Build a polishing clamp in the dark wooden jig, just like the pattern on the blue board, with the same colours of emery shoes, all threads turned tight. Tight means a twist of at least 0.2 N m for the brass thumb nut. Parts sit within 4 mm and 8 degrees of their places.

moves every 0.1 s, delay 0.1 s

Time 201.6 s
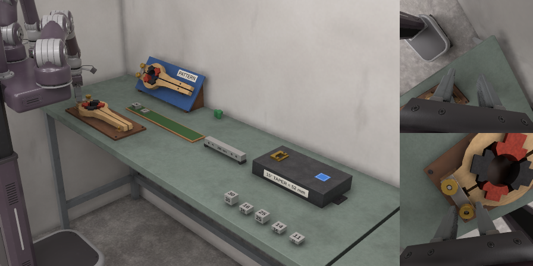C526 R353722804501600501545500411037e358615755 L307692818500600500504500600044e306570793

R500499499500443500500
R500499499500446500500
R500499498500466500500
R500499498500487500500
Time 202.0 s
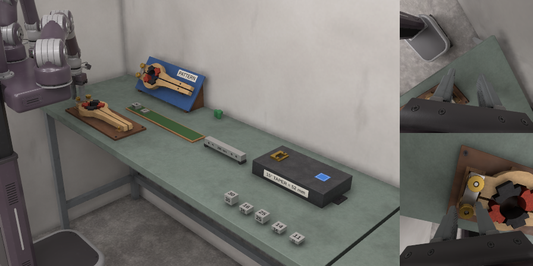C526 R353722804500600501596500473037e358614755 L307692818500600500504500600044e306570793

hold
hold
R500499499500514500463
R500499499500528500500
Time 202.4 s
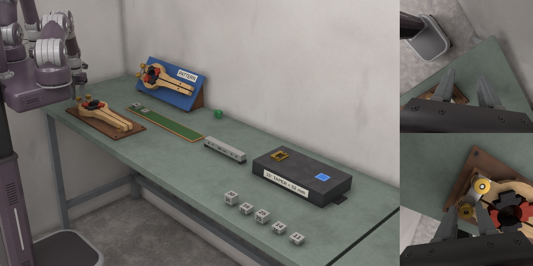C526 R353722804500600501599500484037e358614755 L307692818500600500504500600044e306570793

R501499499500541500500
R501499498500551500500
R501499498500557500500
R501499498500558499500
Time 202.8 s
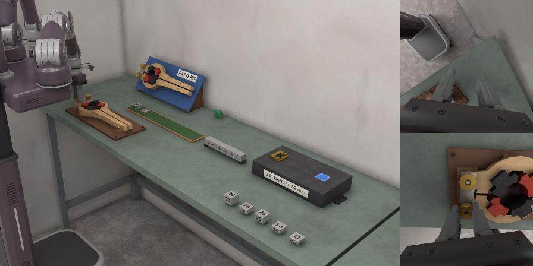C526 R353722804500600500575500434026e359615755 L307692818500600500504500600044e306570793

R501499498500558499500
R501499498500558499500
R501499498500558499500
R501499498500557499500
